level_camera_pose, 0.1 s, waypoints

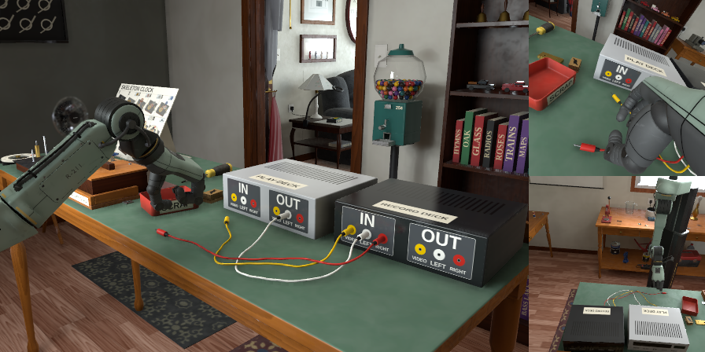R -194 337 990, -11 97 21, 84 -2 54, 8, tips 22 37 128, 23 77 130, 8 52 89, -13 49 80. Base. Camera 405, 0 26 97, 100 1 0
R451584497489597521584498554008t500500500i500500500m500500500r500500500 B500500500

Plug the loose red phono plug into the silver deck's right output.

R446591497483597519574500567009
